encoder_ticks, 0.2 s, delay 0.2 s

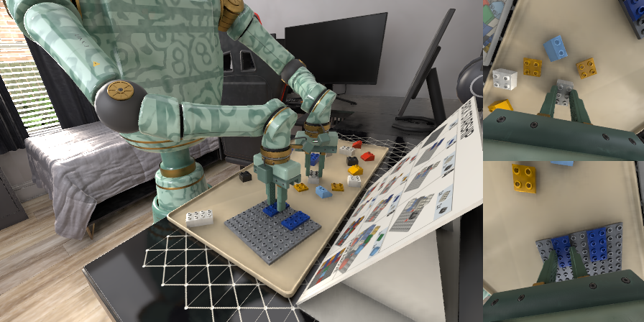R joints 52 -3 -80 64 77 -97 11, 415 50 30, -1 0 -100, 99 -10 -1, 24. L joints 34 41 -56 97 78 -100 16, 404 239 36, 0 0 -100, -87 -49 0, 24. Torso joints 388. Base. Camera 730 -322 372, -69 59 -42, 67 74 -7
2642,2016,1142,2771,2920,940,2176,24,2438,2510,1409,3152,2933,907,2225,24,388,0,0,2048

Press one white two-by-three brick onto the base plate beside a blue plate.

2640,2017,1140,2772,2917,942,2177,35,2439,2511,1410,3152,2934,906,2225,1,388,0,0,2048
